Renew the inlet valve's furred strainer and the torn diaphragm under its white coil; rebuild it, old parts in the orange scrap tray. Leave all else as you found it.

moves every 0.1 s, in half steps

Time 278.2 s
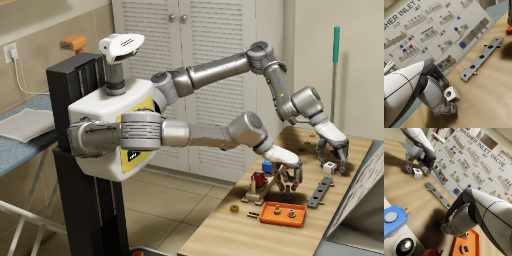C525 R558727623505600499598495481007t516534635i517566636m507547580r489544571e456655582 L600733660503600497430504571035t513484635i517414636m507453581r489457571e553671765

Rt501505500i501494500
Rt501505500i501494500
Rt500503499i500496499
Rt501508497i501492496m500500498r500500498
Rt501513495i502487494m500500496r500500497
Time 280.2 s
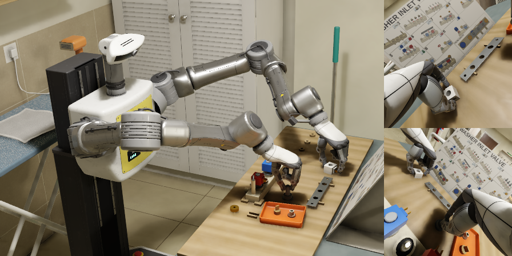C525 R558727623505600499598495481002t516537634i517561635m507549568r489546560e456655582 L600733660503600497430504571024t514477634i517422635m507453579r489457571e553671765

Rt501513496 Lt500493499i500507499m500500497r500500497
Rt501513496 Lt500493499m500500497r500500497
Rt501513496 Lt500493499m500500497r500500497
Rt501513496 Lt501493499m500500497r500500497
R496494502t501513496 L494492501t500493499m500500497r500499497
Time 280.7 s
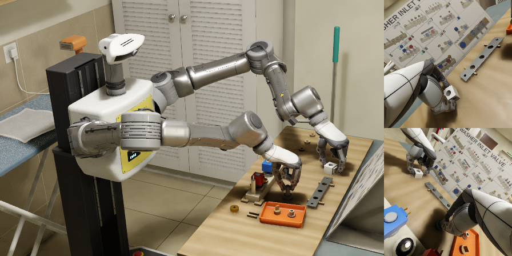C525 R558727623505600499598495481002t516537634i517561635m507549568r489546560e456655582 L600733660503600497430504571023t514476634i516422635m507453573r489457565e553671765

R495484504t501513496 L486484502
R491464508t501513496 L472470506500502500500t500493499m500499497
R486444513t501513496 L456454510502506499500t500493499r500499499
R478428519t501513496 L439442511500508500500e485462522
R470416526t501513496 L421436515500510500500
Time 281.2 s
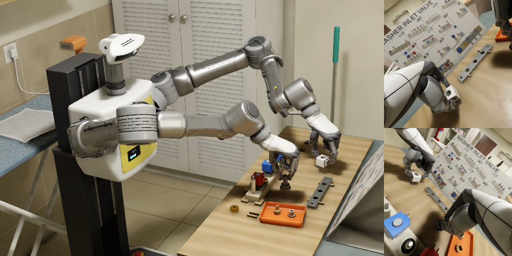C525 R557719625505600499598495481002t516537634i517561635m507549568r489546560e453650583 L593726661503600497432504573024t514476634i516422635m507452570r489455562e551665769

R461416537t501513496e476448519 L411440517500512500500
R453426547t501513496e477450521 L403446518500512500500t500493499r500499499
R450454550t501513496e480464515 L406454519501510502500t500493499
R452484549t501513496e491480508 L413458516501510502500t500493499
R462514538t501513496 L430464511503508501500t500493499
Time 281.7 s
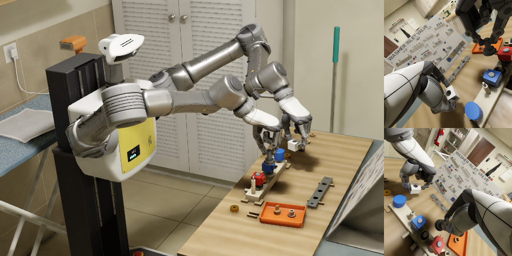C525 R545702637506600499598494481002t516537634i517561635m507549568r489546560e447639586 L569712666504600496439505579024t514476634i516422635m507452570r489454561e546657778

R475534524t501513496 L451474508t500493499
R487542510t501513496 L469484505501502502500t500493499
R495536502t501513496 L486492502t500493499
R496524502t500513496 Lt500493499
R496510502t500513496 L498496501501500502500t500493499
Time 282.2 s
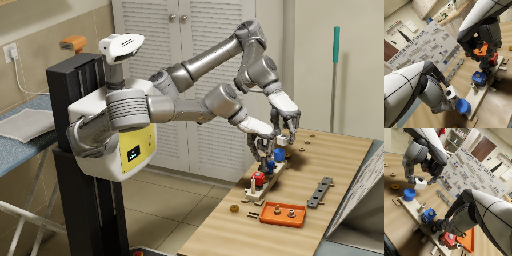C525 R542711640505600499598495481002t516537634i517561635m507549568r489546560e449643585 L562708668503600497441505581024t514476634i516422635m507452570r489454561e544654780

Rt500513496 Lt499493499
R497498499t500513496 Lt499493499
Rt500513496 Lt499493499i501507499
Rt500513496 L497498499t499493499
Rt500513496 Lt499493499
R499502498t500513496 Lt499492499
R501506497t500513496 Lt499492499
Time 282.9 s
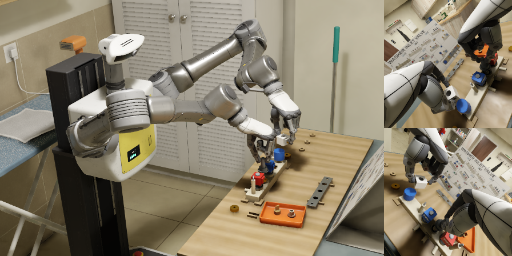C525 R542711640505600499598495481002t516537634i517561635m507549568r489546560e449643585 L562708668502600497441504581024t514477634i516422635m507452570r489454561e544654780

R500510500t500513496 Lt499492498
R498512501t500513496 Lt499493498i501506499
R498516501t500513496 Lt499493498
R497518499t500513496 Lt499493499
R497520499t500513496 Lt499493499
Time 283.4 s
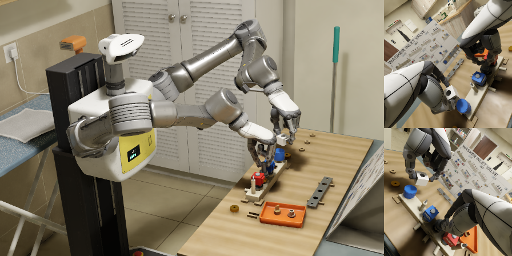C525 R542715640505600499598495481002t516537634i517561635m507549568r489546560e451645584 L562708668502600497441504581024t514476634i517422635m507452570r489454561e544654780

R496520500t500513496e508510499 Lt499493499
R496520502t500513496e509508500 Lt499493499i500507499
R498518501t500513496 Lt499493499
Rt500512496 Lt499493499
R498504501t500512496 Lt499492499
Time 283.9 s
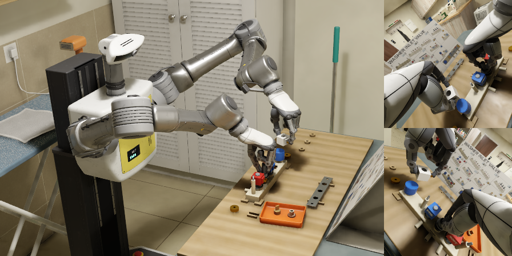C525 R542719640505600499598495481001t517538634i517561635m507549568r489546560e452647584 L562708668502600497441504581024t514477634i516422635m507452570r489454561e544654780

Rt500512497 Lt499492499
Rt500511497 Lt499492499i501506499
Rt500511497i502488496 Lt499493498
Rt500511497 Lt499493498
Rt500511496 Lt499493499
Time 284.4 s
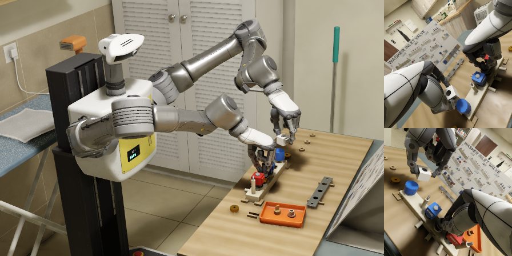C525 R542720640505600499598495481000t517539634i517560635m507549567r489546560e452647584 L562708668502600497441504581024t514476634i517422636m507452570r489454561e544654780

Rt500511496 Lt499493499
R498502501t500510497 Lt499493499
R498504501t499509497 Lt499493499
R497506499t499509497 Lt499493499
Rt499510497 Lt499493499
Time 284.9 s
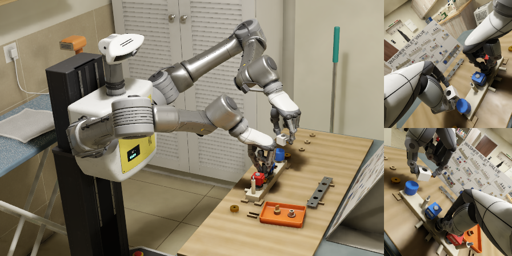C525 R542720640505600499598495481000t517540634i517561635m507549567r489546560e452647584 L562708668502600497441504581024t514476634i517422636m507452570r489454561e544654780

Rt499510497 Lt499493499i501507499
Rt499510497 Lt499493499
Rt499511496 Lt499493499
Rt499511496i502487495 Lt499492499
Rt499512496 Lt499492498
